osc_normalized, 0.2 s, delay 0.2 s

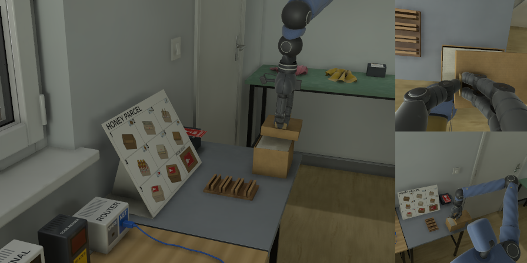R 679 -156 185, 5 -5 -100, 10 -99 6, 0, tips 0 -11 176, 15 9 178, -15 10 177. Base. Camera 349 1289 661, 38 -86 -33, -91 -41 2

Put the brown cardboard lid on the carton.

[0.003, 0.029, -0.002, 0.010, -0.010, -0.014, 1.00, 0.000, 0.000, 0.000, 0.000, 0.000, 0.000, 0.000, 0.000, 0.000, 0.000, 0.000, 0.000]
